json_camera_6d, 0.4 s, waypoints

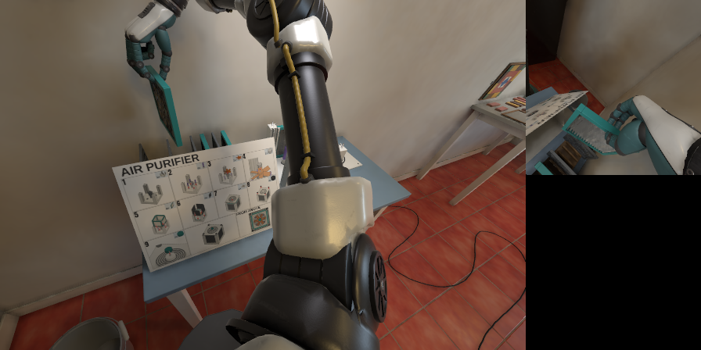R -254 -240 485, -10 71 69, -79 36 -49, 10, tips 16 37 123, 23 62 124, 4 62 124, -10 40 66, -21 39 60. Base. Head -64 42. Camera 610, 9 -71 -70
{"arm": {"position": [-0.254, -0.240, 0.485], "rotation": [0.601, 0.598, -0.530, -0.793, 0.363, -0.489], "gripper": 0.010, "thumb": [0.016, 0.037, 0.123], "index": [0.023, 0.062, 0.124], "middle": [0.004, 0.062, 0.124], "ring": [-0.010, 0.040, 0.066], "little": [-0.021, 0.039, 0.060]}, "base": [0.000, 0.000, 0.000], "head": [-1.115, 0.734]}

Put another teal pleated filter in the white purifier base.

{"arm": {"position": [-0.250, -0.241, 0.487], "rotation": [0.601, 0.600, -0.528, -0.792, 0.361, -0.491], "gripper": 0.000, "thumb": [0.017, 0.052, 0.117], "index": [0.022, 0.054, 0.121], "middle": [0.004, 0.055, 0.121], "ring": [-0.010, 0.040, 0.066], "little": [-0.021, 0.039, 0.059]}, "base": [-0.020, -0.032, -0.049], "head": [-1.113, 0.733]}
